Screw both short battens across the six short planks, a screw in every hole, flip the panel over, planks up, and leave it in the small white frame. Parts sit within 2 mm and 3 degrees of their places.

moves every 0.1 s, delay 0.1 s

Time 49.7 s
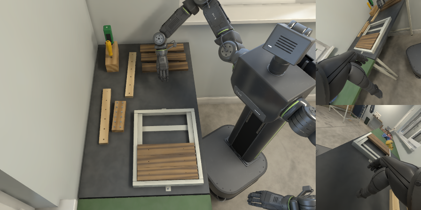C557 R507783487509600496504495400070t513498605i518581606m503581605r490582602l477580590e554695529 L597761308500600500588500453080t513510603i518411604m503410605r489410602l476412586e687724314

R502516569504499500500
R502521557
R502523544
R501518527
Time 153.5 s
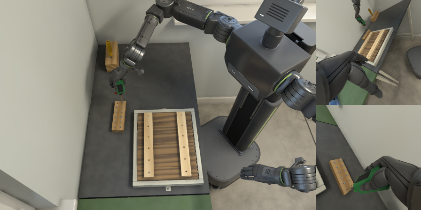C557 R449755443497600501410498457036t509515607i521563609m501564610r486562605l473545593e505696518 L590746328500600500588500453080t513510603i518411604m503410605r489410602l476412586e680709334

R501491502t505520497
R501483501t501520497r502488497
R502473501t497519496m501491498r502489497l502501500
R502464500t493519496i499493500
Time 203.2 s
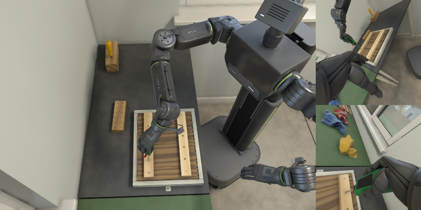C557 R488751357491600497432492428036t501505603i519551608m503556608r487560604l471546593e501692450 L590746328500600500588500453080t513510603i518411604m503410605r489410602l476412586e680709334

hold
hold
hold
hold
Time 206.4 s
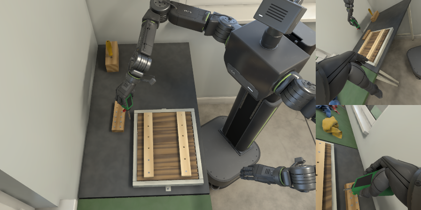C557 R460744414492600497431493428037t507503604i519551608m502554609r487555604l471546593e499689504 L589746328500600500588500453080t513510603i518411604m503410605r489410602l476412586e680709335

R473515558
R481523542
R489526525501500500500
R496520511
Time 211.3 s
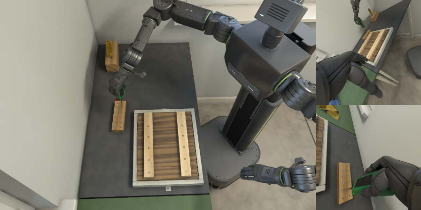C557 R449757434489599506430497428037t507503604i519551607m502554609r487555604l471546593e503695513 L590746327500600500588500453080t513510603i518411604m503410605r489410602l476412586e680709334

R501482501
R501473501
R501464501
R503460500
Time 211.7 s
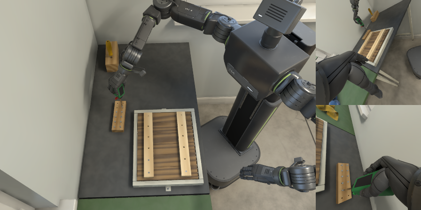C557 R449753434489599506430497428037t507503604i519551607m502554609r487555604l471546593e503693514 L589746328500600500588500453080t513510603i518411604m503410605r489410602l476412586e680709335

R509462493500499500500
R518468485
R531479472501498500500e496488489
R541488463501497500500e493488482
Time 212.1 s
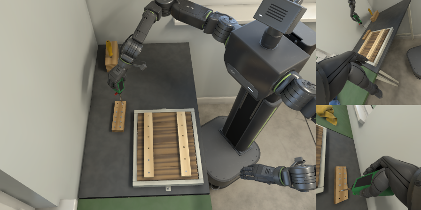C557 R451742432489599505431496428037t507503604i519551607m502554609r487555604l471546593e504690515 L589746328500600500588500453080t513510603i518411604m503410605r489410602l476412586e680709334

R549494455e490488474
R553497452500497500500e489490470
R554498451500497500500e488491464
R555499451500496500500e488491458
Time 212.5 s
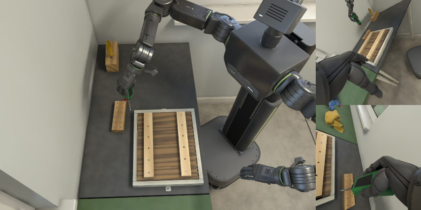C557 R464739420489599506433497426037t507503604i519551607m502554609r487555604l471546593e501686508 L589746328500600500588500453080t513510603i518411604m503410605r489410602l476412586e680709334

R555499450500496500500e489490455
R555499450500496500500e491489449
R555499450500496500500e493490447
R555498451e495492445
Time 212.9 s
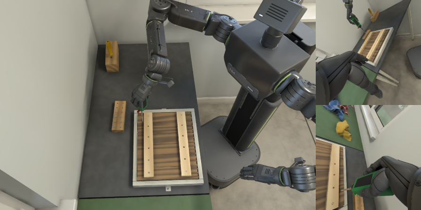C557 R481739404489599506435497424037t507503604i519551607m502554609r487555604l471546593e498683495 L589746328500600500588500453080t513510603i518411604m503410605r489410602l476412586e680709335

R555498451499496499500e499493441
R555498451e502494439
R555499451499496500500e506495438
R555498451500496500500e511494435
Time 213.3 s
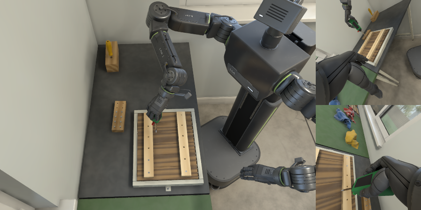C557 R500739386489599505439497421037t507503604i519551607m502554609r487555604l471546593e497680472 L589746327500600500588500453080t513510603i518411604m503410605r489410602l476412586e680709335

R555499451500496500500e518486435
R554498452500496500500e523485436
R553498453e526488439
R550499456499497500500e526496444
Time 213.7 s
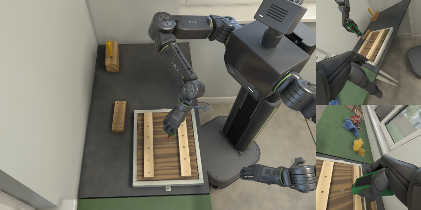C557 R515739372489599505441497419037t507503604i519551607m502554609r487555604l471546593e501677456 L589746327500600500588500453080t513510603i518411604m503410605r489410602l476412586e680709335

R540503465e522503455
R528507476499498500500e516506468
R516507488
hold
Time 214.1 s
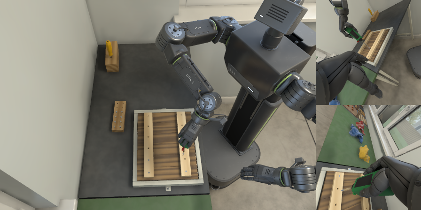C557 R528740360488599504444497418037t507503604i519551607m502554609r487555604l471546593e509677441 L590746327500600500588500453080t513510603i518411604m503410605r489410602l476412586e680709334

R503501500
hold
hold
hold
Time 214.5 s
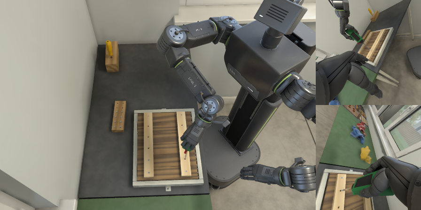C557 R530742358489599504444497417037t507503604i519551607m502554609r487555604l471546593e510678439 L589746327500600500588500453080t513510603i518411604m503410605r489410602l476412586e680709334

hold
hold
R499498503
hold
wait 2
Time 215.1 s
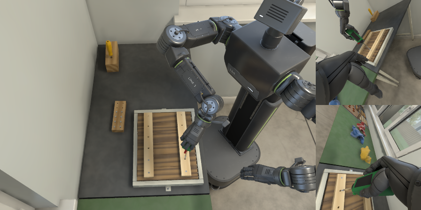C557 R530742358489599504444497417037t507503604i519551607m502554609r487555604l471546593e509678439 L589746327500600500588500453080t513510603i518411604m503410605r489410602l476412586e680709334

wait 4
R501501502
R501505502
R501509502
R501511502
R501512503
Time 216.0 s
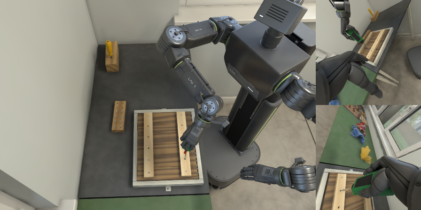C557 R530744358488599504444496417037t507503604i519551607m502554609r487555604l471546593e509679439 L589746327500600500588500453080t513510603i518411604m503410605r489410602l476412586e680709334

R501511503
R501510503
R501508503
R501508503
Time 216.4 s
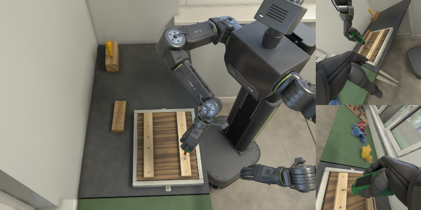C557 R530747359489599504444497417037t507503604i519551607m502554609r487555604l471546593e509681439 L589746327500600500588500453080t513510603i518411604m503410605r489410602l476412586e680709334

R501507502
R501506503
R500507502501500499500
R500508502
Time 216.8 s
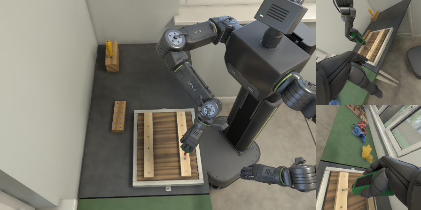C557 R530749359488599503444496417036t506503604i519551607m502554609r487555604l471546593e509682438 L590746328500600500588500453080t513510603i518411604m503410605r489410602l476412586e680709334

R499509502
hold
hold
hold
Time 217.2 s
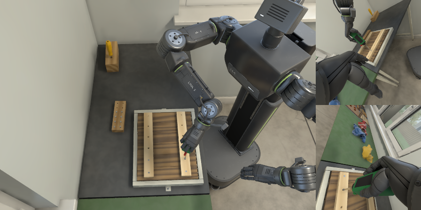C557 R530749359488599504445496417036t506504604i519551607m502554609r487556604l471546593e509683438 L590746328500600500588500453080t513510603i518411604m503410605r489410602l476412586e680709334

hold
hold
hold
hold
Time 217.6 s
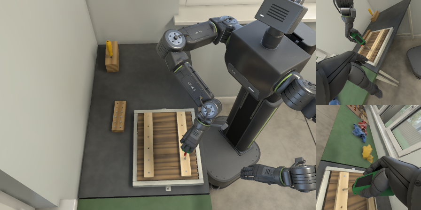C557 R530749359488599504445496417036t506504604i519551607m502554609r487556604l471546593e509683438 L590746328500600500588500453080t513510603i518411604m503410605r489410602l476412586e680709334

hold
hold
hold
hold
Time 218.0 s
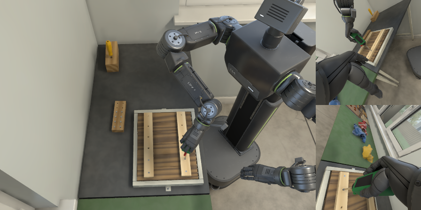C557 R530749359488599503445496417036t506504604i519551607m502554609r487556604l471546593e509683438 L590746328500600500588500453080t513510603i518411604m503410605r489410602l476412586e680709334

hold
hold
hold
hold
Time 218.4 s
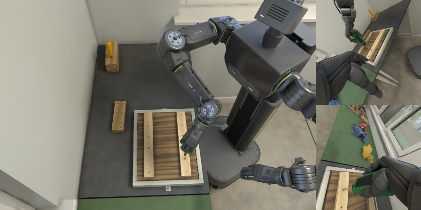C557 R530750359489599503445497417036t506504604i519551607m502554609r487556604l471546593e509683438 L590746328500600500588500453080t513510603i518411604m503410605r489410602l476412586e680709334

hold
hold
Rt503517498
Rt504517498
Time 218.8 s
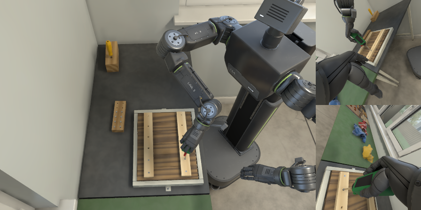C557 R530750359489599503445497417036t506504604i519551607m502554609r487556604l471546593e509683438 L590746328500600500588500453080t513510603i518411604m503410605r489410602l476412586e680709334

Rt504517498
hold
Rt501517498
Rt500517498
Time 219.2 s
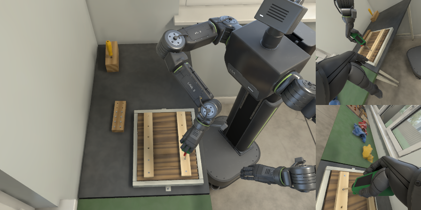C557 R530750359488599504445497417037t509503604i519551608m502554609r487556604l472545593e509683438 L590746328500600500588500453080t513510603i518411604m503410605r489410602l476412586e680709334

hold
hold
hold
hold
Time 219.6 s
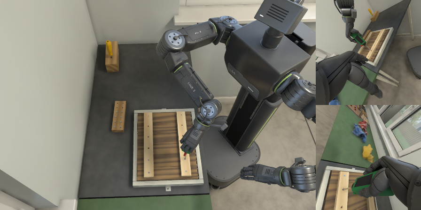C557 R530750359488599504445497417037t508503604i519551608m502554609r487556604l472545593e509683438 L590746328500600500588500453080t513510603i518411604m503410605r489410602l476412586e680709334

hold
hold
hold
R500505502
